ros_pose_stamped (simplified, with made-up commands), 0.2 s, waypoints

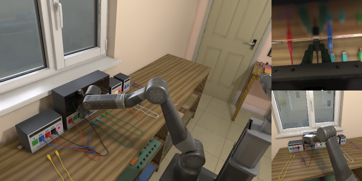R 723 178 72, 41 0 -91, 0 -100 0, 19. Base. Camera 8 811 851, 42 -74 -52, -83 -55 11
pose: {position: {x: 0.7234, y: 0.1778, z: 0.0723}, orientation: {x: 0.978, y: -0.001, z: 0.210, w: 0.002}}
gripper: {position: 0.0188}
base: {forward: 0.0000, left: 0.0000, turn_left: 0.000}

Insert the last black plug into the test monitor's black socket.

pose: {position: {x: 0.7336, y: 0.1784, z: 0.0731}, orientation: {x: 0.977, y: -0.001, z: 0.215, w: 0.001}}
gripper: {position: 0.0000}
